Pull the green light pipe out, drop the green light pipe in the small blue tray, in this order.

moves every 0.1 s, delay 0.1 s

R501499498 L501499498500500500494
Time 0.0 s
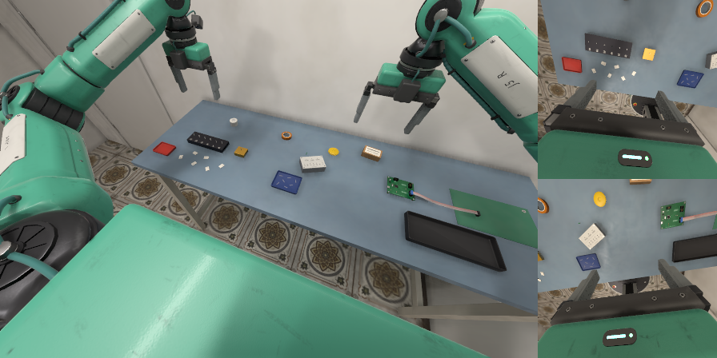C554 R571577342500600500593500462110e629560279 L447576381501600499593499462110e379561331

L507501499
L516504499500500500489e509498508
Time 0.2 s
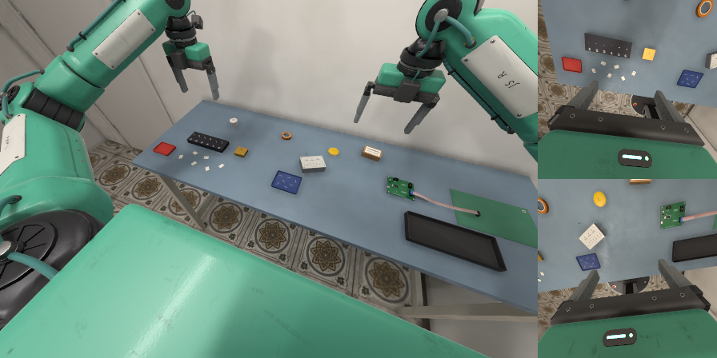C554 R571577342501600500593499462110e629560279 L448576381501600499593499462104e380561332

Re499500502 L528508499e513491511
Re500501501 L539511498501500500486e518484513
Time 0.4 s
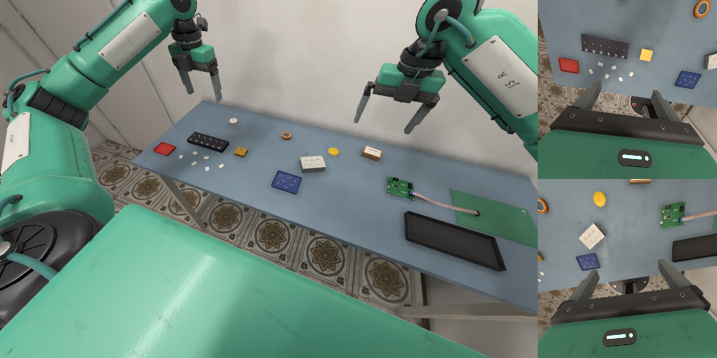C554 R572578342501600500593499462110e629561279 L454579381501600499593499462093e382560334

L547513498e524488517
L551515498500500500487e532495521
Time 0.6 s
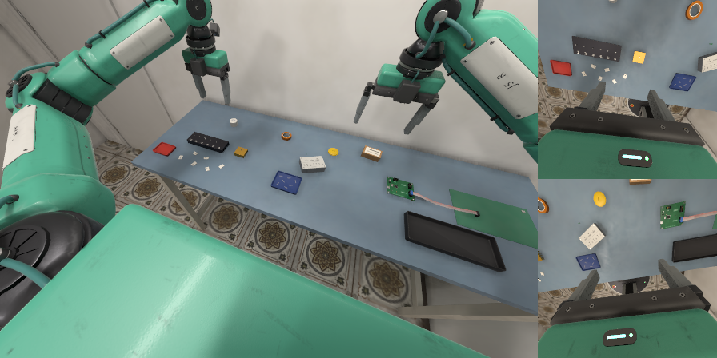C554 R571577342500600500593499462110e629560279 L463581381501600500593499462079e387556337

L553517499500500500500
L553519498501500500487
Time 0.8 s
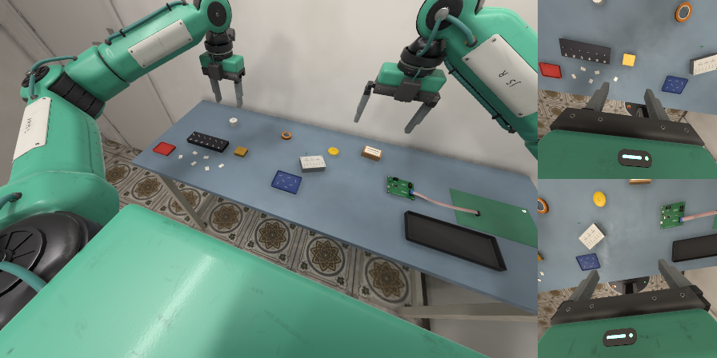C554 R571577342500600500593499462110e629560280 L474584381500600499593500462065e394556341

L553519498
L552520498501500500487
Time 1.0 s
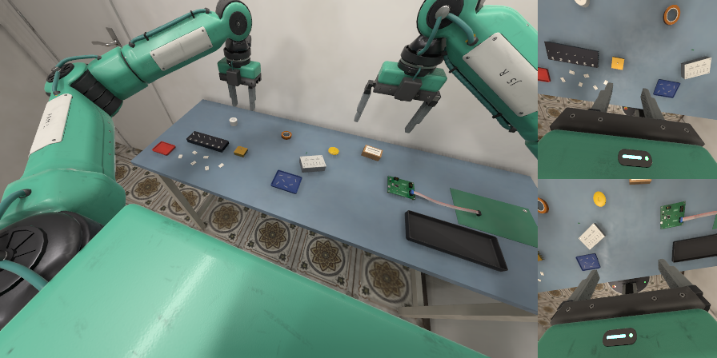C554 R571577342500600500593499462110e629559279 L485588380500600500593500462052e402557346

L552521498
L552522498500500500487
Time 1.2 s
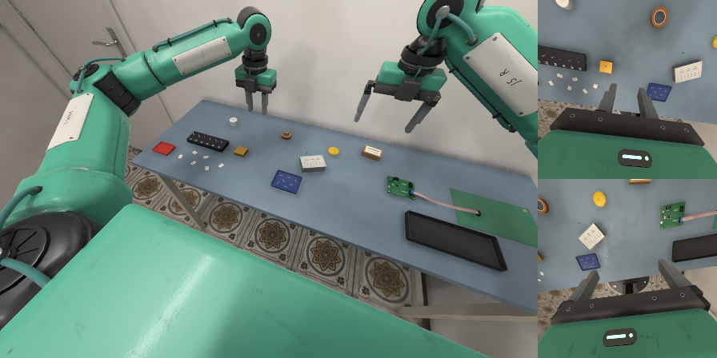C554 R571577342501600500593499462110e629559279 L496593380500600500593500463039e411559349

L550524499e543507512
L549525499
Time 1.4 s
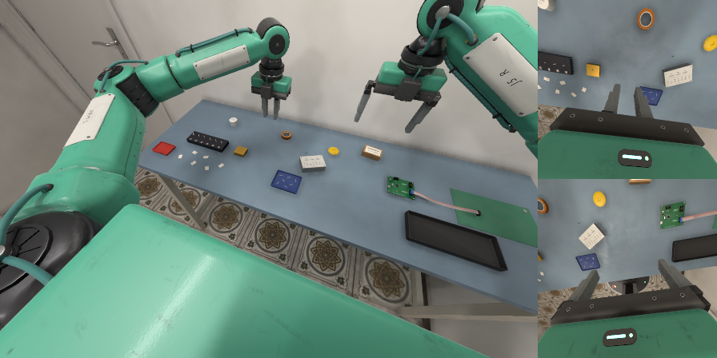C554 R571577342500600500593499462110e629560279 L507599380500600499593500463026e420561352

L548526499
L547530498501501499500
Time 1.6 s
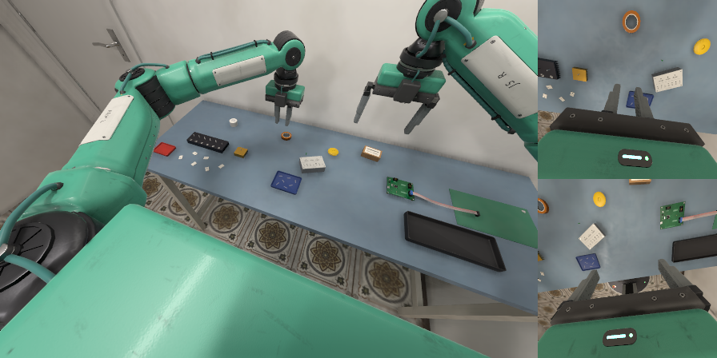C554 R571578342501600500593499462110e629560279 L517605380499600499593500463026e430564354

L544532499502501499500
L541535499502500500497
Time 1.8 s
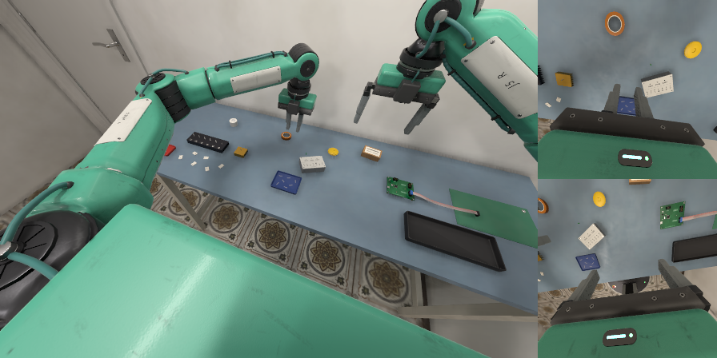C554 R571578342500600500593499462110e628560279 L525610380500600499593500462026e434565354

R499499499 L535534499501500500500
L526532499e526513498
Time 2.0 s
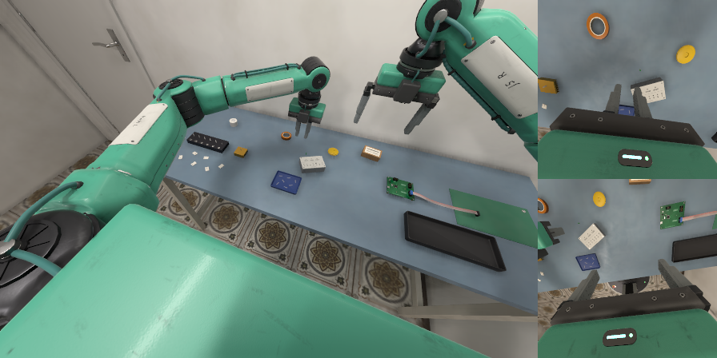C554 R571578342500600500593499462110e628560279 L535620380499600500593500462023e446571354

L515525500
L508518500
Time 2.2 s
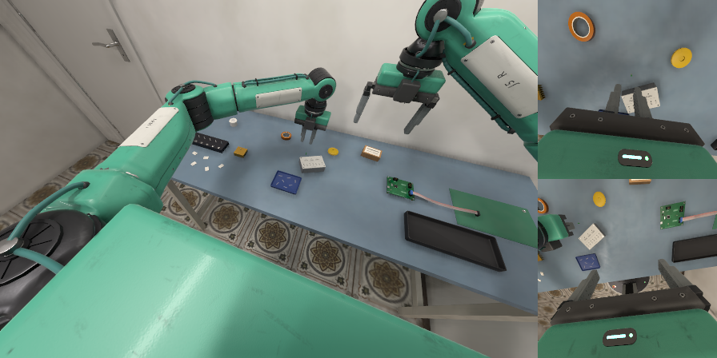C554 R571577342500600500593500462110e628560279 L539625380499600500593500462023e449572354

L504510499
hold
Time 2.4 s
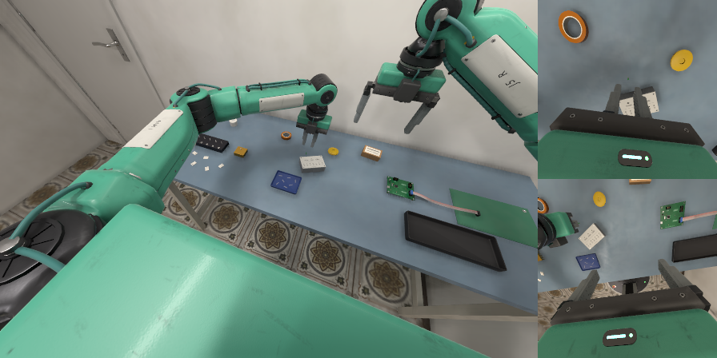C554 R571577342500600500593499462110e628560279 L540628380500600500593500462023e451573353

hold
L499499500
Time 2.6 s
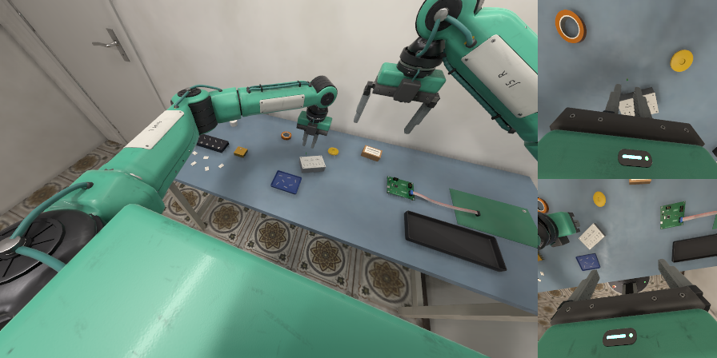C554 R571577342500600500593499462110e628560279 L540628380500600500593500462023e450574353

hold
L499500499
L500505499
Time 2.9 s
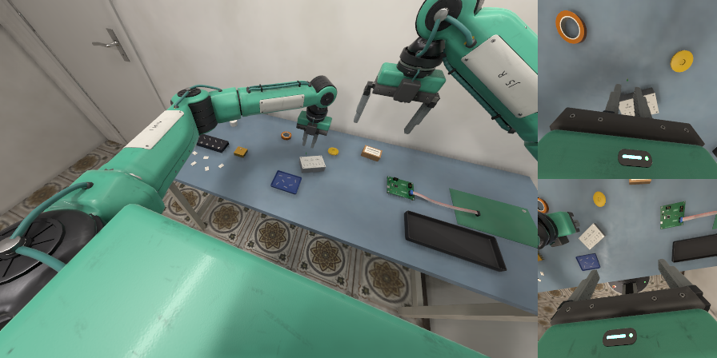C554 R571577342500600500593499462110e628560279 L540628380500600500593500462023e450574353

L500510500500500500497
L500514500
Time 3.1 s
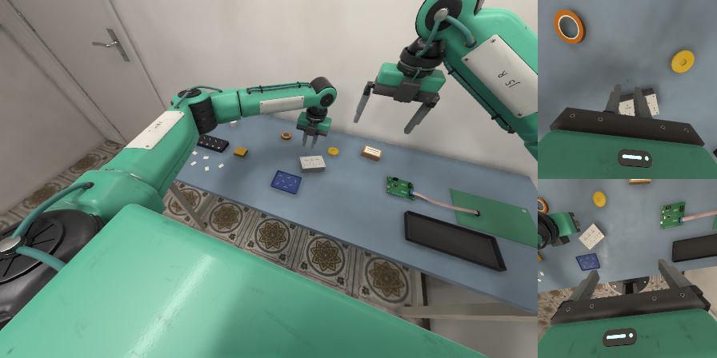C554 R571577342500600500593499462110e628560279 L540631380500600500593500462020e451575353

L500515500500500500495
L499515499
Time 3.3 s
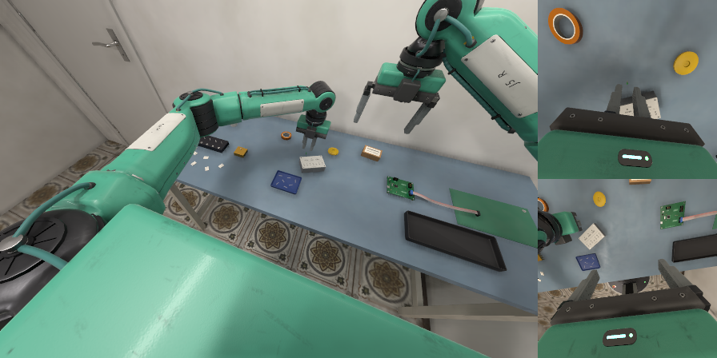C554 R571577342500600500593499462110e628560279 L540634380500600500593500462015e451577353

L499514499
L499511499
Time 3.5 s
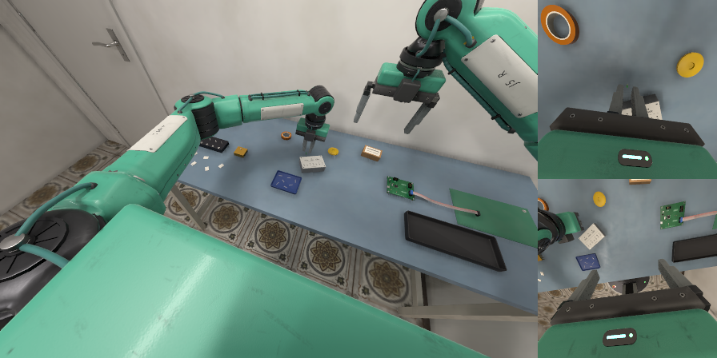C554 R571577342500600500593500462110e628560279 L540637380500600500593500462015e451578353

L500508499
L500504499
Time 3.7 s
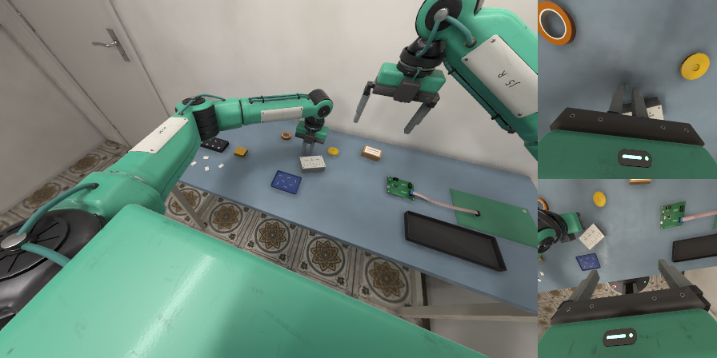C554 R571577342500600500593499462110e628560279 L540639380500600500593500462015e451579352

L500502499
L500500499501500500485
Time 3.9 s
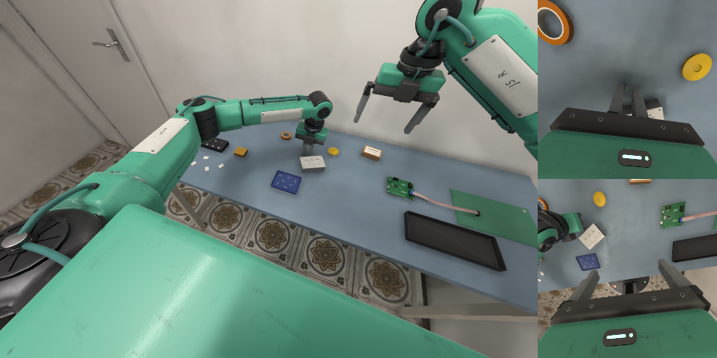C554 R571577342500600500593499462110e628560279 L540640380500600500593500462015e451580352

hold
hold
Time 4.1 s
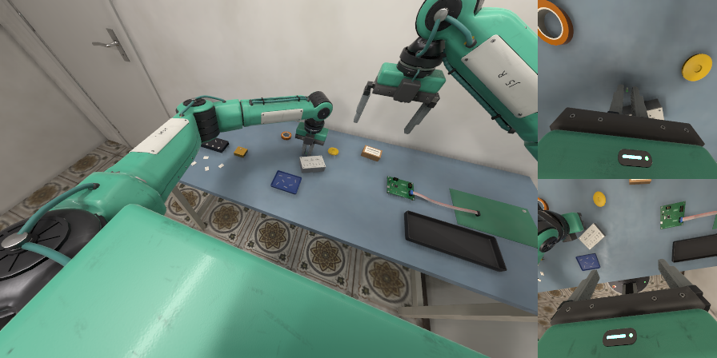C554 R571577342500600500593499462110e628560279 L540640380500600500593500462003e451580352

hold
hold
L499497499
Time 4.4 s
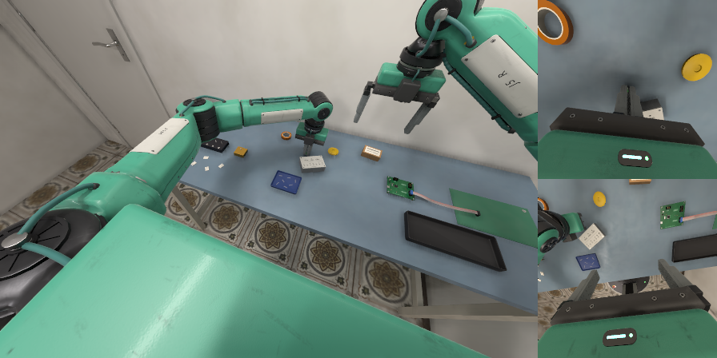C554 R571577342500600500593499462110e628560279 L540640380500600501593500462003e451580352

L499494499
L499488499
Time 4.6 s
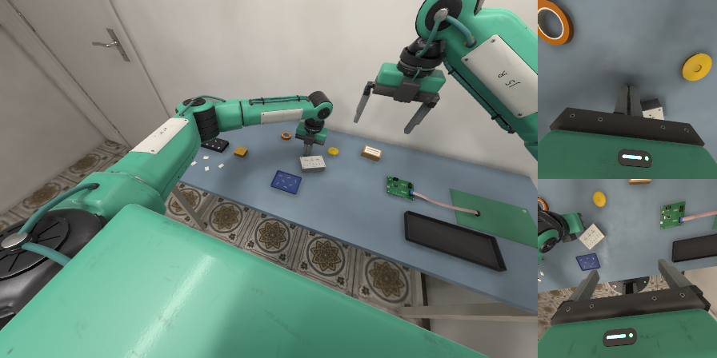C554 R571577342500600500593499462110e628560279 L540639380500600501593500462003e451579352

L500482499
L500477500e503488502
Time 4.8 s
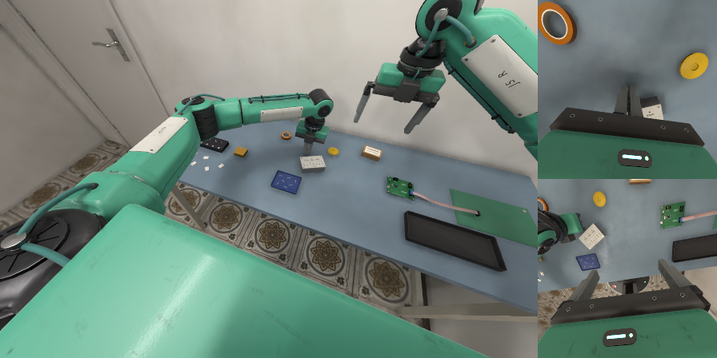C554 R571577342500600500593499462110e628560279 L540636380500600501593500462003e451578353

L500476500e502485502
L499482499e501491501
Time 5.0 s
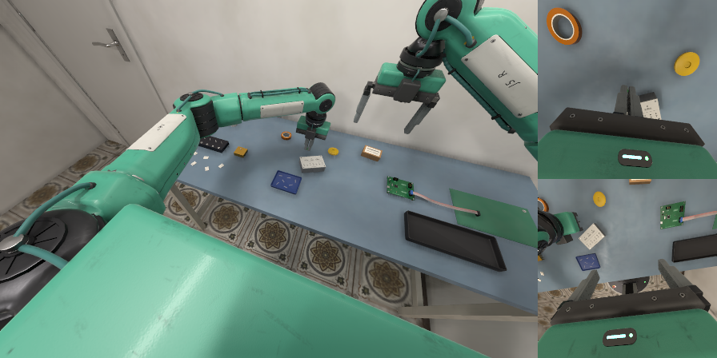C554 R571577342500600500593500462110e628560279 L540631380500600501593500462003e451575353

L499491499
hold
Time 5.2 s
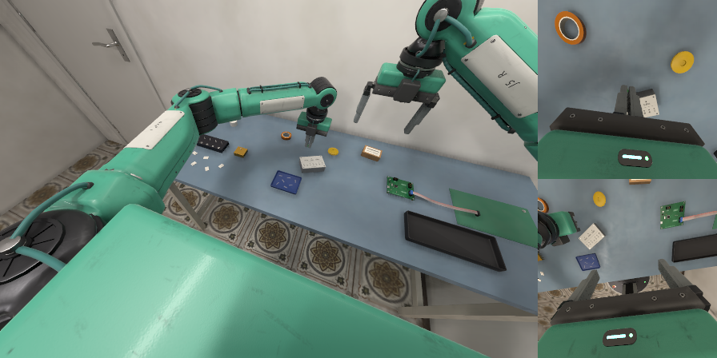C554 R571577342500600500593500462110e628560279 L540629380500600501593500462003e451574353

hold
hold
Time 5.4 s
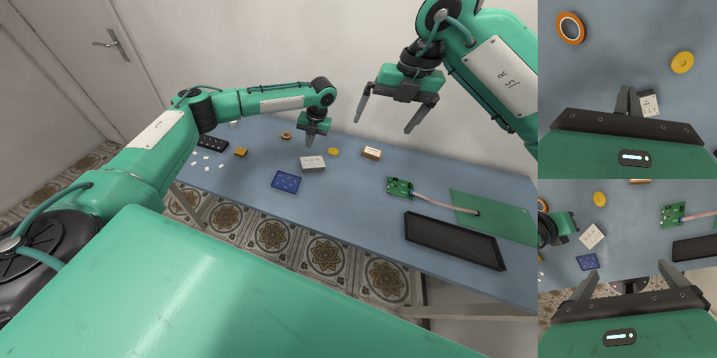C554 R571577342500600500593499462110e628560279 L540629380500600501593500462003e451574353

hold
hold
L499498498
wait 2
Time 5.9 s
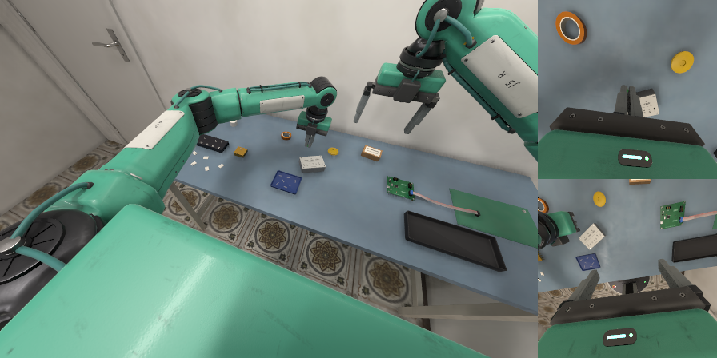C554 R571577342500600500593499462110e628560279 L540629380500600501593500462003e450574353

hold
L495498490
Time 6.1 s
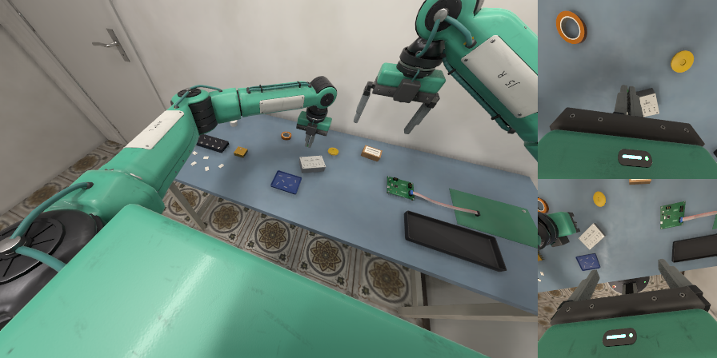C554 R571577342500600500593499462110e628560279 L540629380500600501593500462003e450574353

L490497481
L484497471499500500500
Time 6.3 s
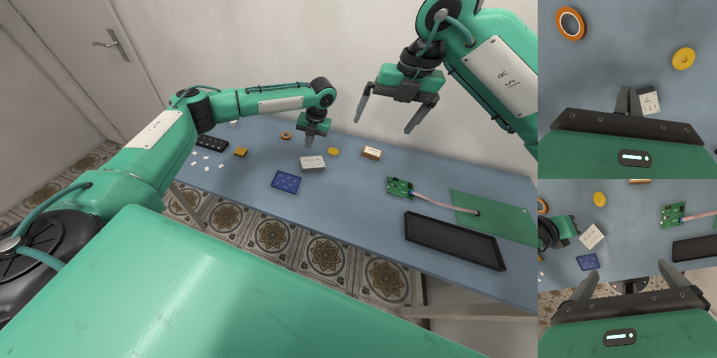C554 R571577342500600500593500462110e628560279 L538628376500600501593501462003e447574353

L480498463
L477499457e473503499
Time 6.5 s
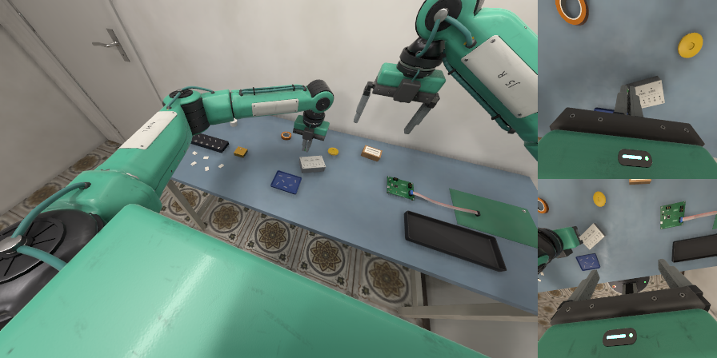C554 R571577342500600500593500462110e628560279 L534628369500600500593500462003e442575353

L476501454e472504498
L476505455e475506497
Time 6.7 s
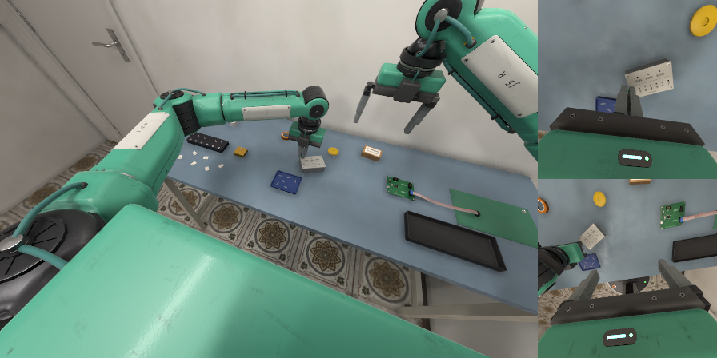C554 R571577342500600500593500462110e628560279 L529628360500600501593500462003e436576353

L478509458499500500500e478507497
L482512466
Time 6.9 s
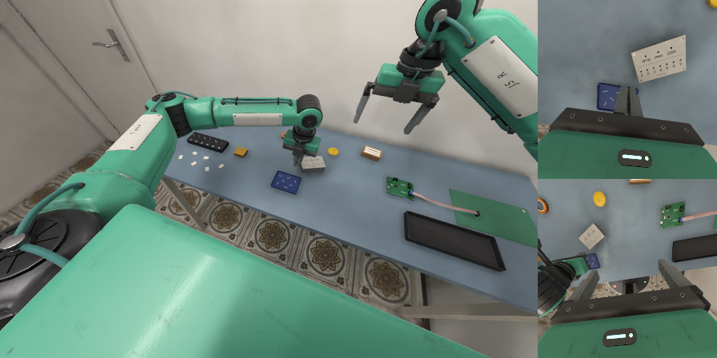C554 R571577342500600500593500462110e629560279 L524630352500600501593500462003e431577353

L487514475
L492512485
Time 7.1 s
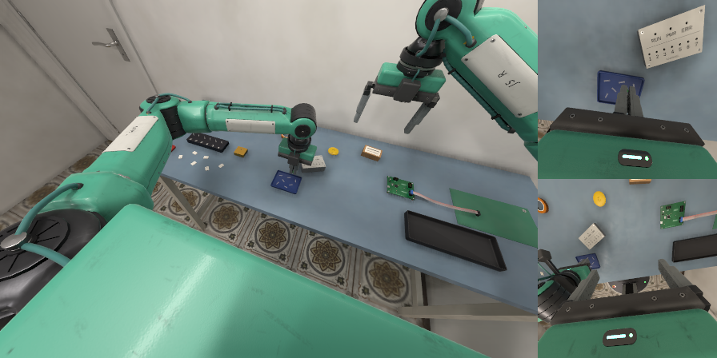C554 R571577342500600500593499462110e628560280 L521633346500600501593500462003e429578352

L496509491
L498505496
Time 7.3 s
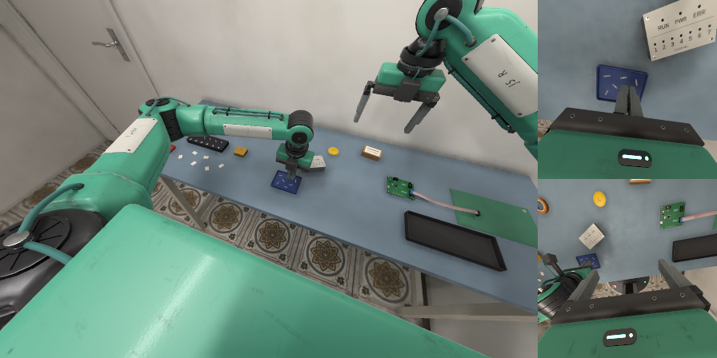C554 R571577342500600500593499462110e628560280 L520635344500600500593500462003e428580351

hold
hold
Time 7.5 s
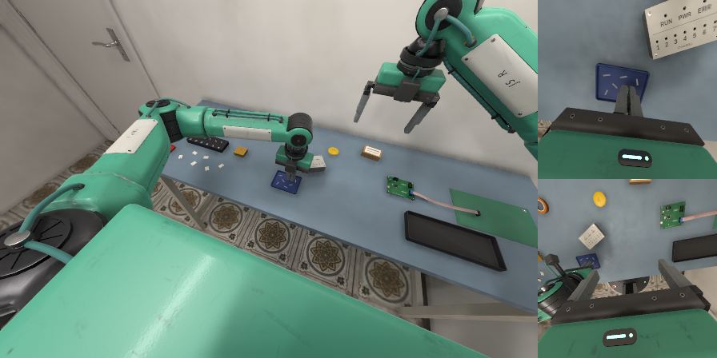C554 R571577342500600500593499462110e628560280 L520635344500600500593500462003e428580351

hold
L499504500
L499508500
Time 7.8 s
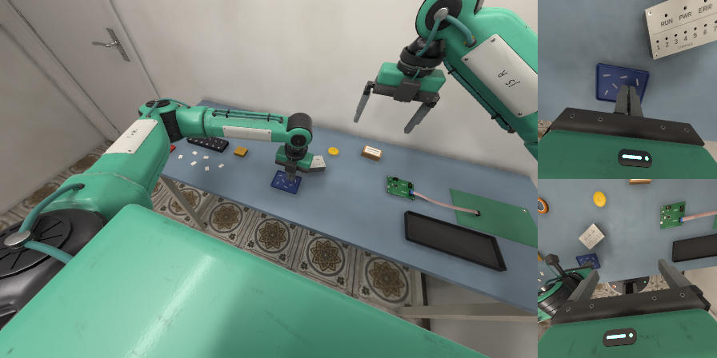C554 R571577342500600500593499462110e628560280 L520636344500600500593500462003e427580351

L499508500
L499504499500500499514
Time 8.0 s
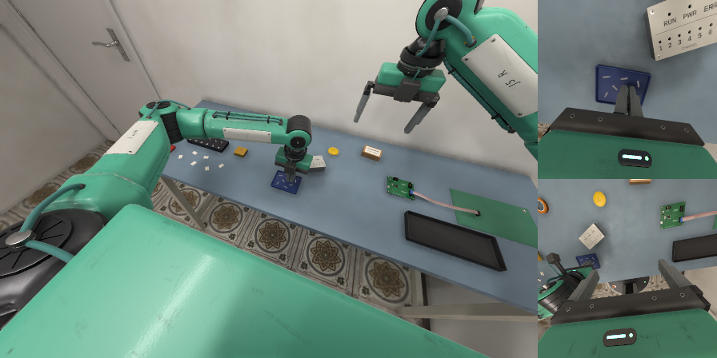C554 R571577342500600500593499462110e628560279 L520638344500600500593500462003e427581351

L499501499500500500512
L500500499500500500500
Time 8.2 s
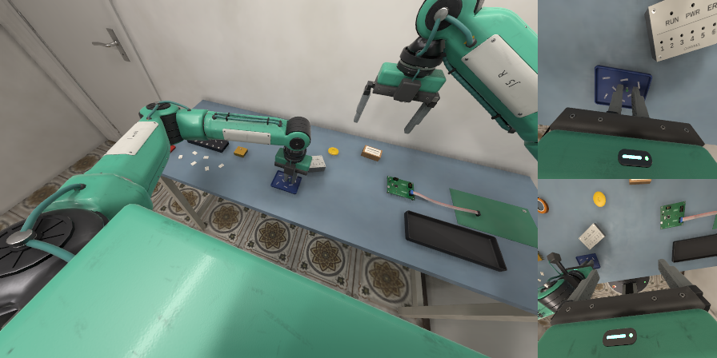C554 R571577342500600500593499462110e628560280 L520639344500600500593500462015e427582351

hold
L500498499
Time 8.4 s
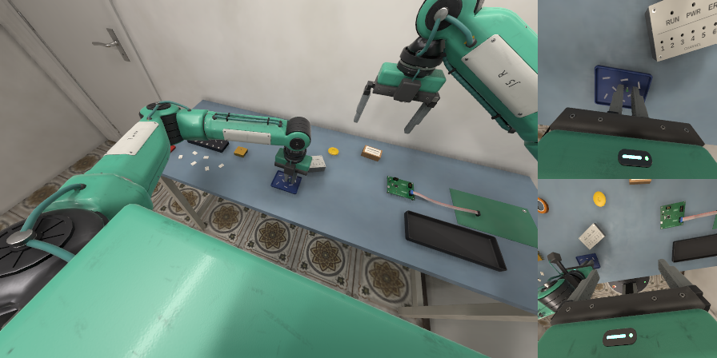C554 R571577342500600500593499462110e628560280 L520639344500600500593500462015e427582351

L499493499
L499486499
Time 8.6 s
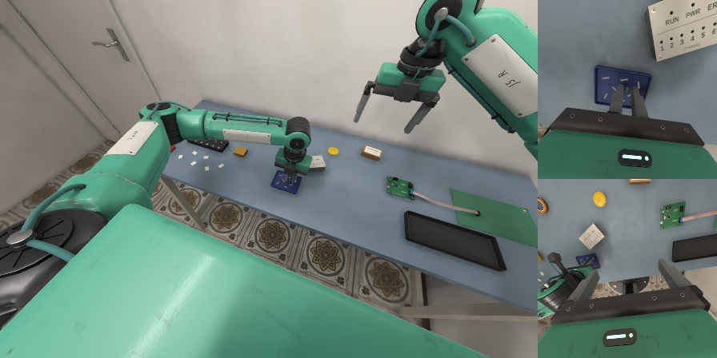C554 R571577342500600500593499462110e628560279 L520638344500600500593500462015e427581351

L500475499
L501465499500500500540
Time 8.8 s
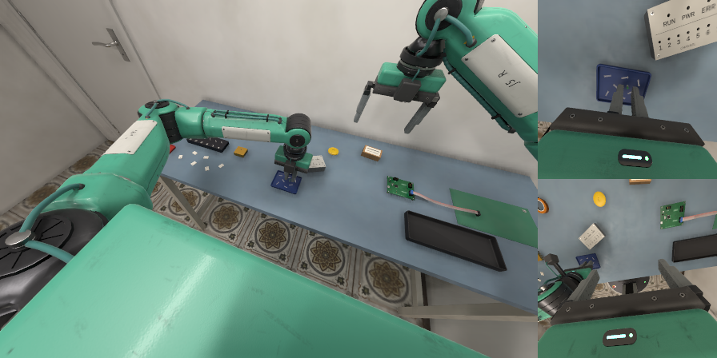C554 R571577342500600500593499462110e628560279 L520633344500600500593500462015e427579351

L501455499500500500540
L500452499500500500540e503475504
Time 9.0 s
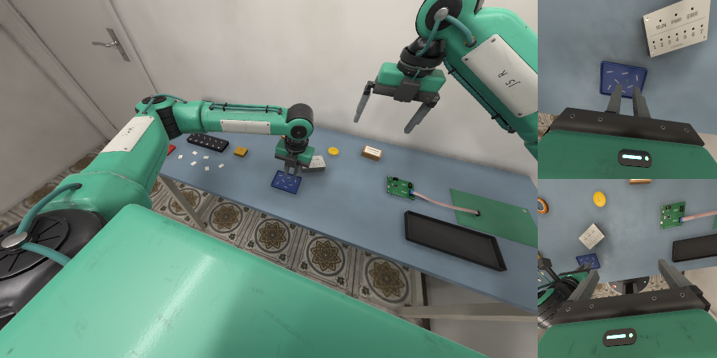C554 R571577342500600500593499462110e628560279 L520624344500600500593500462042e427575352

L500458499500500500540
L500469499500500500540
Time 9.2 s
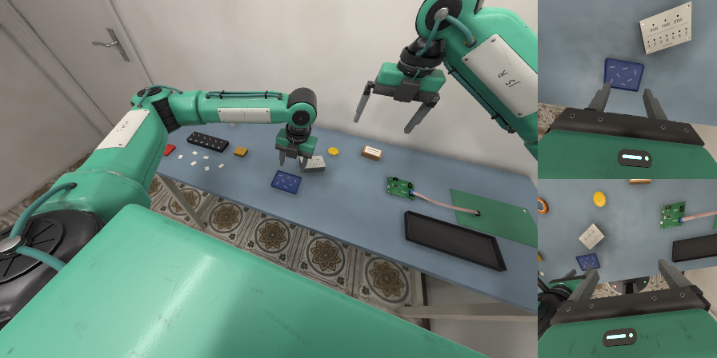C554 R571577342500600500593499462110e628560280 L520615344500600500593500462081e427570353

L500484499500500500529
hold
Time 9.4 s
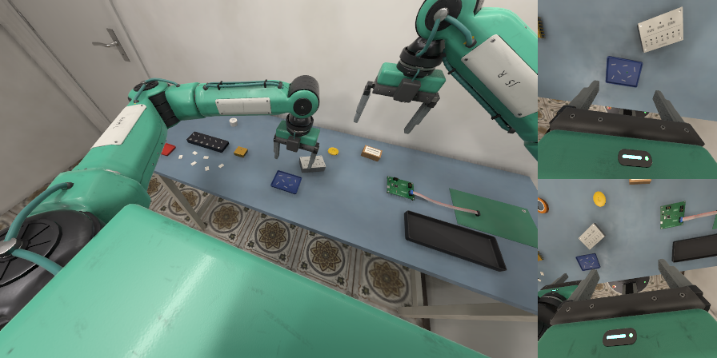C554 R571577342500600500593499462110e628560280 L520611344500600500592500462110e428568353

hold
hold
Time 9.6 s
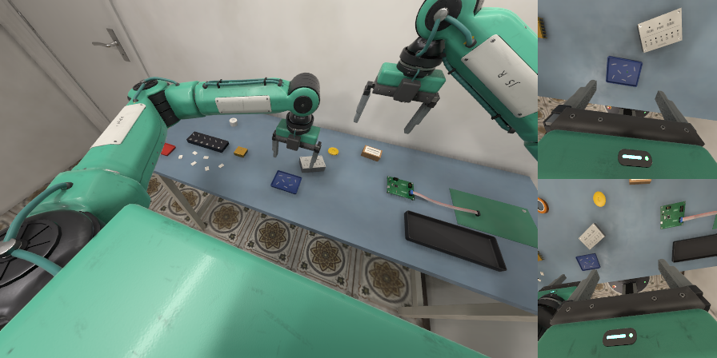C554 R571577342500600500593499462110e628560279 L520611344500600500592500462110e428568353

hold
hold
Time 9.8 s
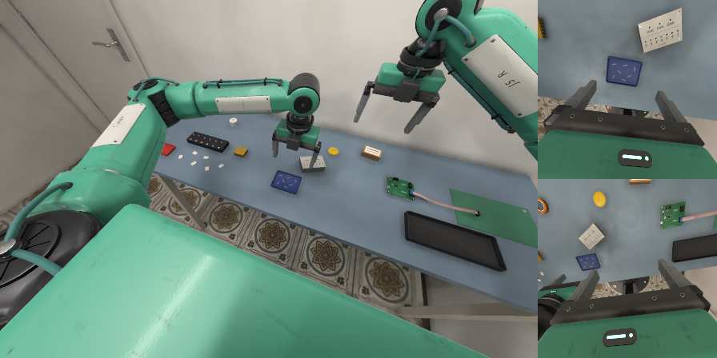C554 R571577342500600500593499462110e628560280 L520611344500600500592500462110e428568353

hold
hold
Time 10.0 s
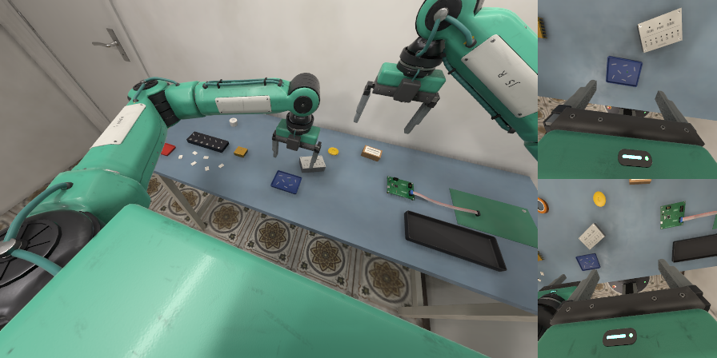C554 R571577342500600500593499462110e628560279 L520611344500600500592500462110e428568353

hold
hold
